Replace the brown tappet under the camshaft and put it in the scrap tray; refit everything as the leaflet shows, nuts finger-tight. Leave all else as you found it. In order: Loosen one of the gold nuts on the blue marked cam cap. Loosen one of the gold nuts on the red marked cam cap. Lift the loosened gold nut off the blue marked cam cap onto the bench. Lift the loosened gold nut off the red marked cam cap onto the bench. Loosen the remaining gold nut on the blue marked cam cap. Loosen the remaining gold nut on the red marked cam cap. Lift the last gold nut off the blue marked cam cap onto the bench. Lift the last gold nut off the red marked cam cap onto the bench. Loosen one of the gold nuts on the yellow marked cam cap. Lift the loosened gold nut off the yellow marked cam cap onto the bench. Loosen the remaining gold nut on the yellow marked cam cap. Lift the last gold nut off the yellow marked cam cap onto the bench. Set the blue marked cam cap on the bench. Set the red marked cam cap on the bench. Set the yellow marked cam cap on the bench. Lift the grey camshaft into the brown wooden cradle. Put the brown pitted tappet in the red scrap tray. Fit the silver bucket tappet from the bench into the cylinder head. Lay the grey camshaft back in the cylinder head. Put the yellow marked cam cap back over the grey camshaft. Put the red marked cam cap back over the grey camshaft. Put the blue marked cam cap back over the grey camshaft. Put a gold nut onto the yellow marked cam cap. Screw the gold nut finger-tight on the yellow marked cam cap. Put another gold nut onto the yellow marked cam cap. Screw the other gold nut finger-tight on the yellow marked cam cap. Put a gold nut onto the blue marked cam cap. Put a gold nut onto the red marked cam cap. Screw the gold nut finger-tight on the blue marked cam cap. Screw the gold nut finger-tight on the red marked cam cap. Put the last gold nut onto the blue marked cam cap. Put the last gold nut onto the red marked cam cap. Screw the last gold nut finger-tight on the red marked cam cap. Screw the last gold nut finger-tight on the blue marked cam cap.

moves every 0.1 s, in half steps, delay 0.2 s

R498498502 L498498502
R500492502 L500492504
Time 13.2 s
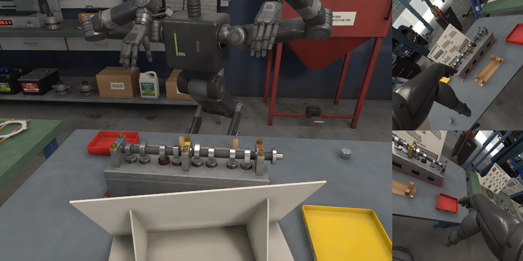C530 R450578511500600500455500411096t515488623i521606624m504606625r487607622l472604602e392555565 L553558479500600500545500589096t515512623i521394624m504394625r487393622l472396602e620552537

R500480504e501468510 L500478504e503476510
R500462506498500500500e503444518 L500462506498500500500e505452518
R500446506e503430522 L500446506e504432524
R500448506e505438516 L500448506e503434520
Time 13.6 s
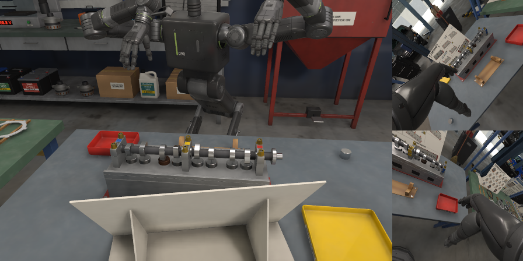C530 R450577511500600500455500411096t515488623i521606624m504606625r487607622l472604602e393553565 L553557479500600500545500589096t515512623i521394624m504394625r487393622l472396602e620550538

R498452502e507442515 L500450502e503436518
R498456500e505446512 L498454500e503440514
R498458500e505448512 L498456500e503442512
R498456502e505448510 L496456500e503442512
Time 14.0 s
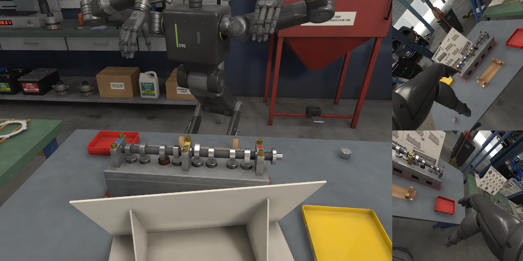C530 R450565511500600499455499411096t515488623i521606624m504606625r487607622l472604602e393540569 L554546480500600499545500589096t515512623i521394624m504394625r487393622l472396602e620536542

R498454500e505446510 L498454500e501442512
R498458500e505450508 L498456502e501446510
R496458500e503450508 L498456502e501448508
R496458500e503448508 L496458500e502446506
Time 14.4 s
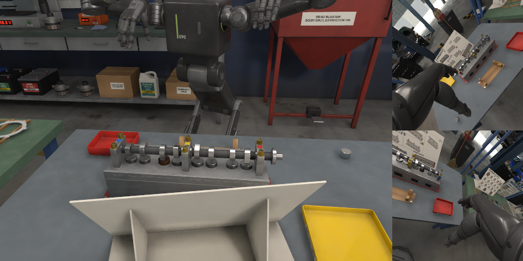C530 R450557511500600500455500411096t515488623i521606624m504606625r487607622l472604602e394529572 L554537480500600500545500589096t515512623i521394624m504394625r487393622l472396602e621524545

R498466500e501450508 L496466498e502452504
R498480502e502466504 L496480500e502470502
R498494502
R498500502502500500500 L498498502502500500500
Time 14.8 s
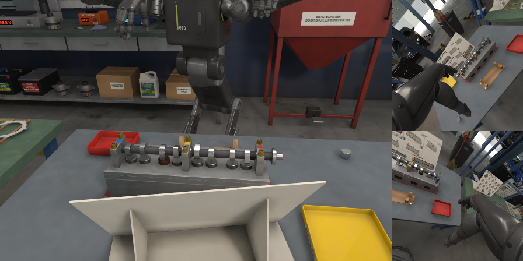C530 R450549511500600499455499411096t515488623i521606624m504606625r487607622l472604602e394519574 L553530479500600499545500589096t515512623i521394624m504394625r487393622l472396602e621513546

hold
hold
hold
B501500500
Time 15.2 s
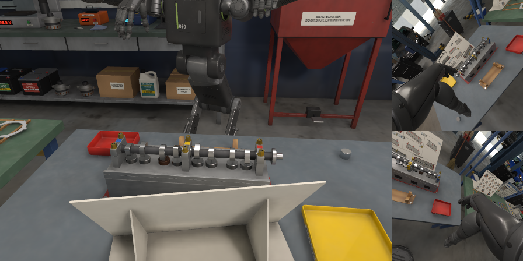C530 R450550511500600500455500411096t515488623i521606624m504606625r487607622l472604602e394518574 L553530479500600500545500589096t515512623i521394624m504394625r487393622l472396602e621511546

B506502503
B515506509
B525510516
B534513521
B542516526
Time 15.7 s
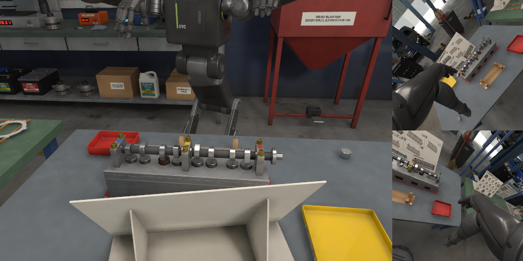C530 R450549509500600500456500410096t515488623i521606624m504606625r487607622l472604602e394518570 L555529479500600500544500590096t515512623i521394624m504394625r487393622l472396602e621511544

B550519530
B555522534
B559523536
B560524537
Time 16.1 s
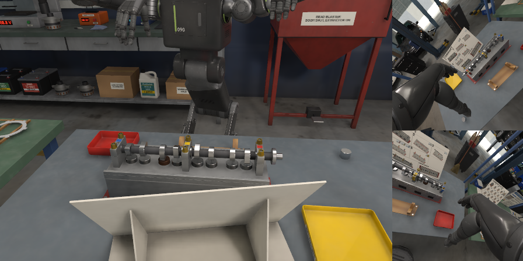C530 R456550486500600500463500407096t515488623i521606624m504606625r487607622l472604602e396518543 L562530463500600500537500593096t515512623i521394624m504394625r487393622l472396602e624511535

B562525538
B561524537
B558523535
B553521533
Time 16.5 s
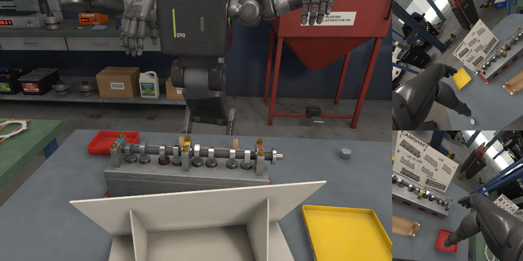C530 R468549453500600500473500404096t515488623i521606624m504606625r487607622l472604602e402518504 L576530442500600500527500596096t515512623i521394624m504394625r487393622l472396602e629511521

B547518529
B540515524
B532512519
B522508514
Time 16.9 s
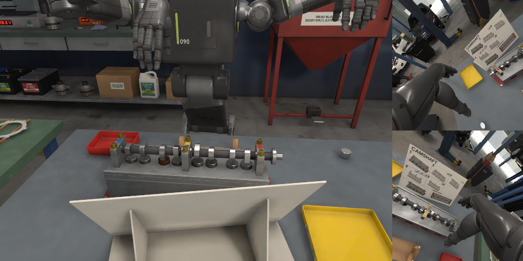C530 R482550425500600501483501401096t515488623i521606624m504606625r487607622l472604602e410518470 L590530425500600501517499599096t515512623i521394624m504394625r487393622l472396602e635511509

B513505508
hold
hold
hold
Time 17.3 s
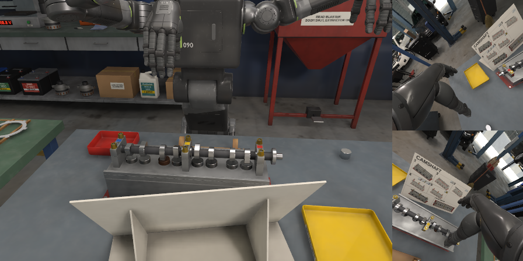C530 R488550413500600500487500401096t515488623i521606624m504606625r487607622l472604602e415517455 L597530418500600501513499599096t515512623i521394624m504394625r487393622l472396602e638511504

hold
hold
R499500497 E499501
E488516
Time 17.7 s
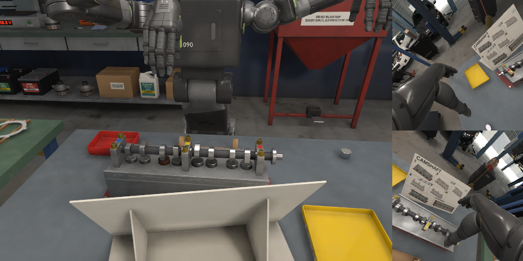C530 R488549414500600500487500401096t515488623i521606624m504606625r487607622l472604602e415518455 L596530419500600500513500599096t515512623i521394624m504394625r487393622l472396602e638511504

L497496503 E467544
E442579
E421607
E412621
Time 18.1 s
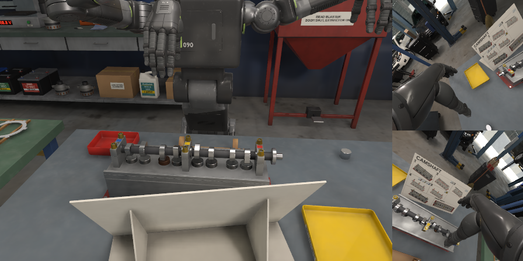C530 R488549414500600500487500401096t515488623i521606624m504606625r487607622l472604602e415518455 L597530418500600500513500599096t515512623i521394624m504394625r487393622l472396602e638511504

E415615
E432593
E457558
hold
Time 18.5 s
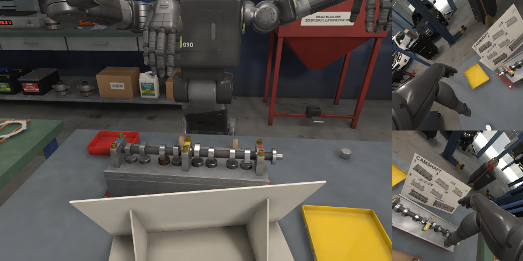C530 R488549414500600500487500401096t515488623i521606624m504606625r487607622l472604602e415518455 L597530418500600500513500599096t515512623i521394624m504394625r487393622l472396602e638511504

hold
hold
hold
hold
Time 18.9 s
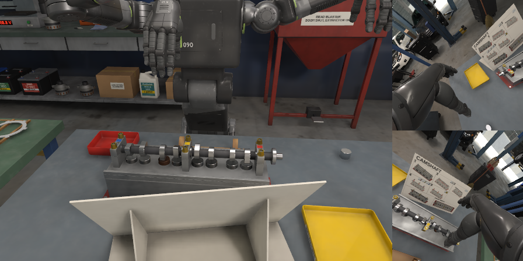C530 R488549414500600500487500401096t515488623i521606624m504606625r487607622l472604602e415518455 L597530418500600500513500599096t515512623i521394624m504394625r487393622l472396602e638511504

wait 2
Li499500500m500507500r500502500
Li497500500m500533494r500520501l501508504
Li495500500m501556473r501552487l503537506
Li495500500m502552456r502563458l507561486
Lm502530460r502544447l507556457
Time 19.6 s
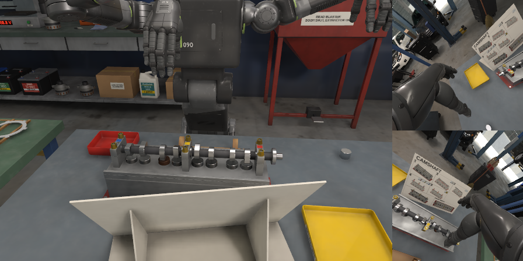C530 R488549414500600500487500401096t515488623i521606624m504606625r487607622l472604602e415518455 L597530418500600500513500599093t515512623i519394624m504414623r487405623l472400605e638511504

Lm501509477r502516459l505528452
Lm501503491r501502485l501504470
Lm500500494r500500498l500499493
Lm500500496r500500498l500500498
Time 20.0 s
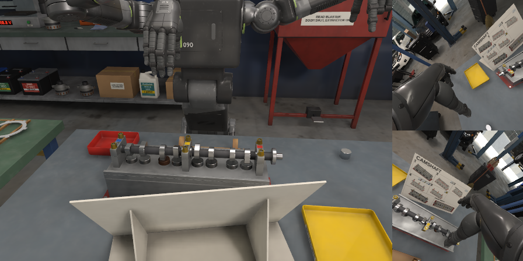C530 R488549414500600500487500401096t515488623i521606624m504606625r487607622l472604602e415518455 L597530418500600500513500599072t515512623i515395624m506456579r490460570l479462565e638511504

Lr500499497l500500498
Ri499500500m500490500r500497501 Ll500500498
Ri497500500m500466493r500476499l501488505 Lr500500498
Ri495500500m501445471r501442481l505457504
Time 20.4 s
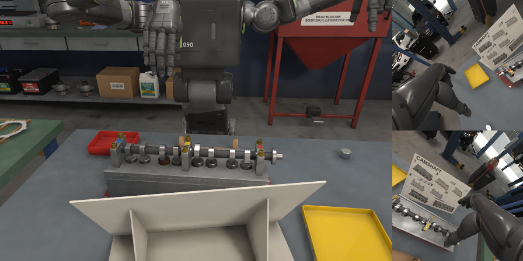C530 R488549414500600500487500401096t515488623i521606624m504606625r487607622l472604602e415518455 L597530418500600500513500599072t515512623i515395624m506456575r490460567l479461560e638511504

Ri495500500m502450457r502439455l507437481
Rm502471460r503460449l506449455
Rm501491479l502476457
Rm501497493r501499487l500498476
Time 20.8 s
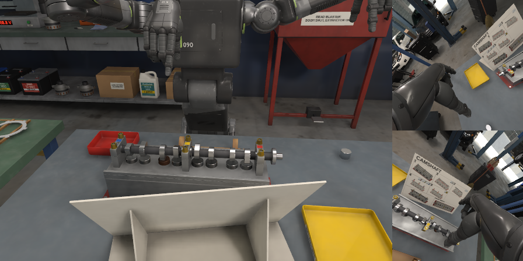C530 R488549414500600500487500401073t515488623i516605624m505548592r489544592l477550598e415518455 L597530418500600500513500599072t515512623i515395624m506456575r490460566l479461560e638511504

Rm500500495l501500494
Rm500500495r500500496l501500496
hold
Rr500500498
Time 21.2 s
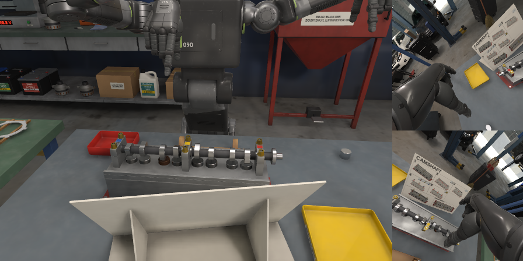C530 R488549414500600500487500401072t515488623i515605624m506544577r490540570l479538563e415518455 L597530418500600500513500599072t515512623i515395624m506456575r490460566l479461560e638511504

Rr500500499
hold
L502502502
L506506503500500502500e505512503
L508512503501500504500e507518505
L511518505501498506500e509526507
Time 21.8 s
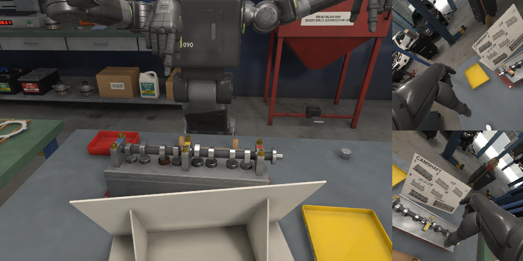C530 R488549414500600500487500401072t515488623i515605624m506544574r490540566l479539560e415518455 L597530418500600500513500599072t515512623i515395624m506456575r490460566l479461560e638511504

L511524505501500506500e511532507
L510528503499500508500e513542506
L506532501499502508500e512546502
L500538498501504508500e512548496
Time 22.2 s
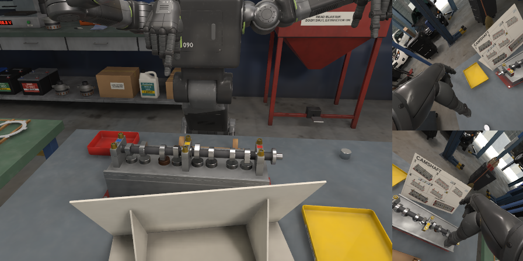C530 R488549414500600500487500401072t515488623i515605624m506544574r490540566l479539560e415518455 L599534419496600501512500599072t515512623i515395624m506456575r490460566l479461560e640516505

L492540497501508508500e509548491
L481542495501510508500e508552487
L472542490501512508500e505552477
L462540487501514506500e504548469
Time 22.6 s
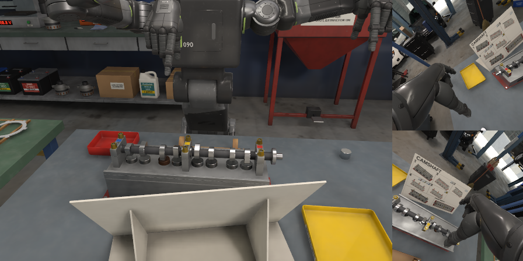C530 R488549414500600500487500401072t515488623i515605624m506544574r490540566l479539560e415517455 L600541419490600501515501599072t515512623i515395624m506456575r490460566l479461560e642526505

L452538486501518504500e501542464
L442530486498520502500
L438528486500522502500e492532455
Re502498502 L434524487498522498500e490522453
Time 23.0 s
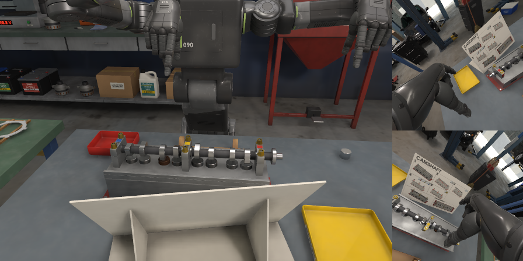C530 R488549414500600500487500401072t515488623i515605624m506544574r490540566l479539560e415518455 L593550416486599502525501597072t515512623i515395624m506456575r490460566l479461560e643535499

L434518489497524496500e490512453
Re502500500 L430510491495524493500e487504451
L433508495497522492500e485498452
Re504500499 L441506496495520491500e486492459
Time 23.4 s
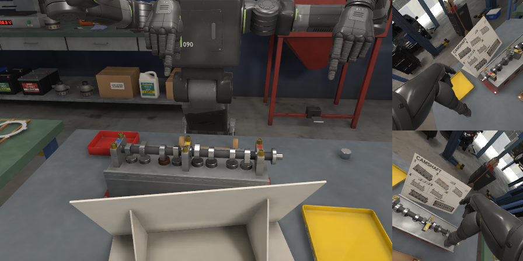C530 R488550414500600500487500401072t515488623i515605624m506544574r490540566l479539560e415517455 L581555414487599504539502592072t515512623i515395624m506456575r490460566l479461560e641540490

L447504499495518491500e489488465
L456502500495516491500e487490467
L464500501497514490500e490488473
Re500498500 L470500502497512492500e491486479
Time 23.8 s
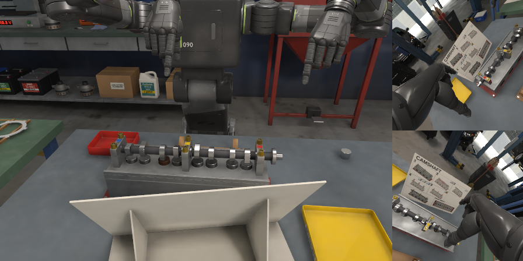C530 R488550414500600500487500401072t515488623i515605624m506544574r490540566l479539560e415517455 L569557412493600502552502585072t515512623i515395624m506456575r490460566l479461560e638539481

L476498503497508494500e492490487
L484500502497506496500e493496491
Le497498496
L496496503
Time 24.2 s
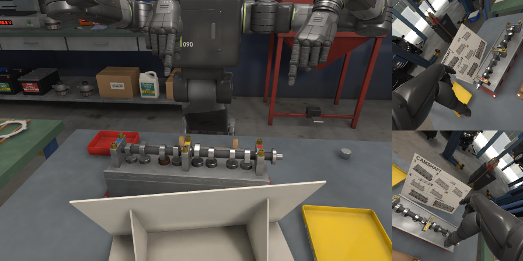C530 R488550414500600500487500401072t515488623i515605624m506544574r490540566l479539560e415517455 L564557412499600501559500581072t515512623i515395624m506456575r490460566l479461560e636537476

hold
hold
L498498502
hold
hold
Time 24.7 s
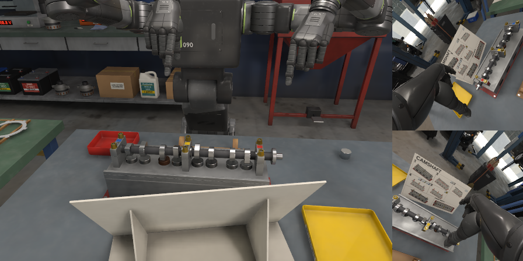C530 R488549414500600500487500401072t515488623i515605624m506544574r490540566l479539560e415517455 L563557412500600500560500580072t515512623i515395624m506456575r490460566l479461560e636536475

hold
L497496505
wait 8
R501500504501500496500
R507504509505502489500
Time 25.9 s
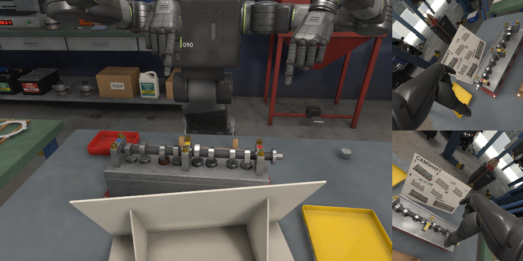C530 R488549414500600500487500401072t515488623i515605624m506544574r490540566l479539560e415517455 L563557412500600500560500580072t515512623i515395624m506456575r490460566l479461560e636536475

R514510514509502481500e492510501
R521514519513504474500e486510504
R526514525517506465500e481506509
R535514532522510457500e477512509
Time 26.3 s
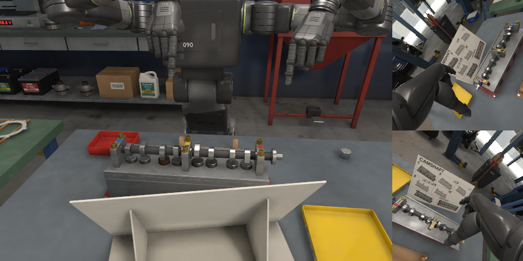C530 R491551415509600504486506401072t515488623i515605624m506544574r490540566l479539560e414518455 L563557412500600500560500580072t515512623i515395624m506456575r490460566l479461560e636536475

R539508537527512450500e471514512
R544504544535516443500e471520512
R547492548542522436500e466518517
R548482552551528430500e462522519
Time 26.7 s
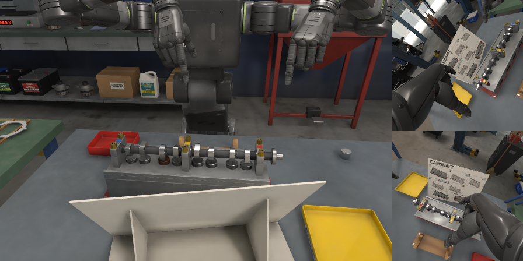C530 R499553422538590519484526405072t515488623i515605624m506544574r490540566l479539560e410520457 L563557412500600500560500580072t515512623i515395624m506456575r490460566l479461560e636536475

R545466550558532425500e463524521
R541448547568538420500e457528526
R533432538578542419500e457528528
R522420525588546417500e456526532
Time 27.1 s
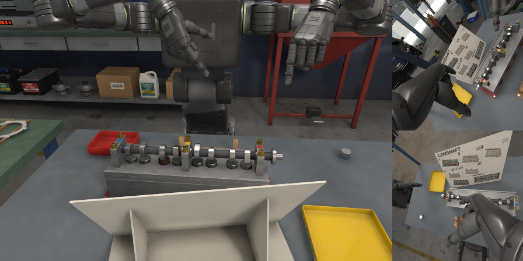C530 R511548432579552533489565424072t515488623i515605624m506544574r490540566l479539560e403524460 L563557412500600500560500580072t515512623i515395624m506456575r490460566l479461560e636536475

R505412507595548416500e458530534
R486406488603550415500e457530538
R465406466612552416500e455530540
R445416449616550415500e459526542
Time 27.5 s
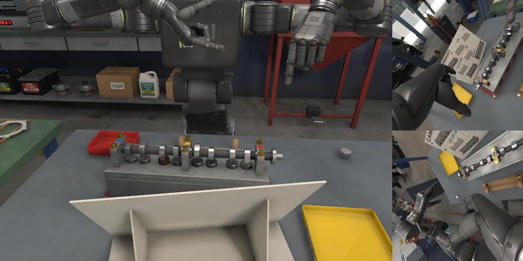C530 R515529435598484513519595475072t515488623i515605624m506544574r490540566l479539560e395529466 L563557412500600500560500580072t515512623i515395624m506456575r490460566l479461560e636537475

R424434432619550413500
R404458420621550413500
R389480414619548411500
R377508416617548411500
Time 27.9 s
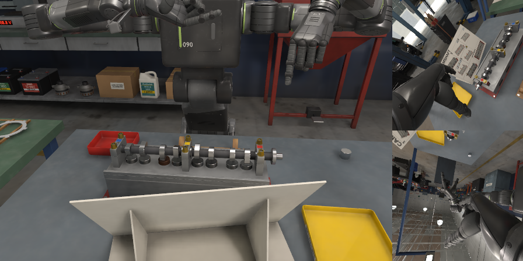C530 R503513422570448451570566529072t515488623i515605624m506544574r490540566l479539560e387534474 L563557412500600500560500580072t515512623i515395624m506456575r490460566l479461560e636536476

R370538421615550410500
R368562435609550412500
R368584451605552413500
R373598471597554416500e477514550
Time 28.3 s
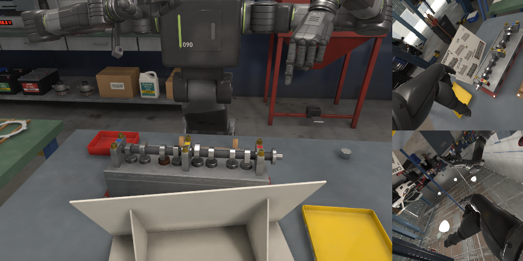C530 R477517403520483404597488522072t515488623i515605624m506544574r490540566l479539560e380538484 L562557412500600500560500580072t515512623i515395624m506456575r490460566l479461560e636536476

R382606490588556421500e480506547
R388610507581556428500
R400608524574556435500
R412606536569556442500
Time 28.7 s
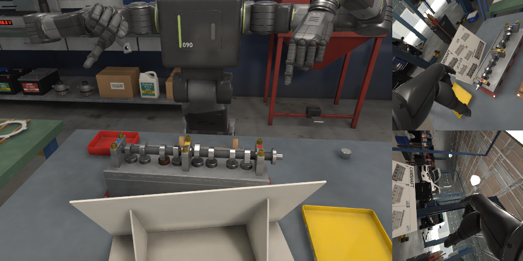C530 R452539398492544411572441465072t515488623i515605624m506544574r490540566l479539560e375542494 L562557412500600500560500580072t515512623i515395624m506456575r490460566l479461560e636537475

R426596547562554449500
R436586551553550456500
R447574554546546465500
R456562550539540472500
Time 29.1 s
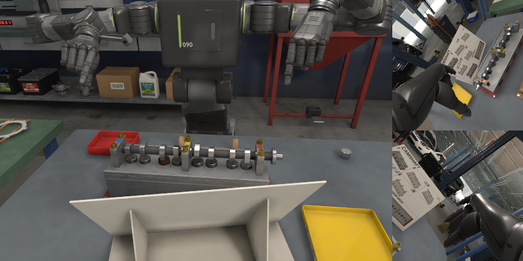C530 R435561407490582444527448419072t515488623i515605624m506544574r490540566l479539560e372543503 L562557412500600500560500580072t515512623i515395624m506456575r490460566l479461560e636536475

R466548545531532478500
R475536536524526485500
R483524526517518490500
R490514517511510494500
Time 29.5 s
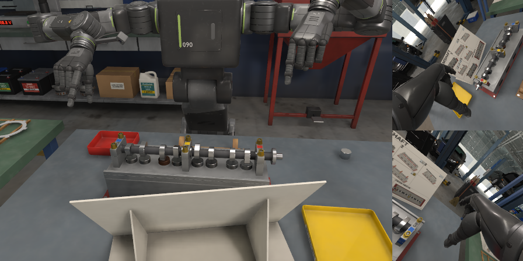C530 R427574417496595468496468405072t515488623i515605624m506544574r490540566l479539560e371544508 L562557412500600500560500580072t515512623i515395624m506456575r490460566l479461560e636536475

hold
R500500502502502500500
hold
hold
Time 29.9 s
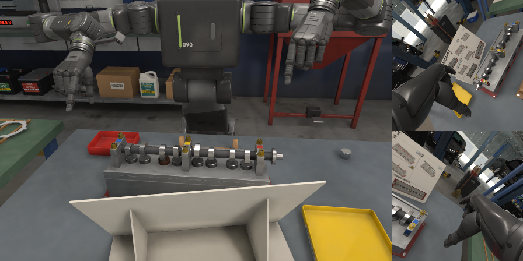C530 R425577421497597474489474404072t515488623i515605624m506544574r490540566l479539560e370543510 L562557413500600500560500580072t515512623i515395624m506456575r490460566l479461560e636536475

hold
hold
hold
hold
hold
R500498500
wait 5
R500500502500504500500t500502501i500492502 L498504500500510500500t500498501i500508502
R504502501502510500500t500507502i500487502 L494510499500524500500t500493502i500513502
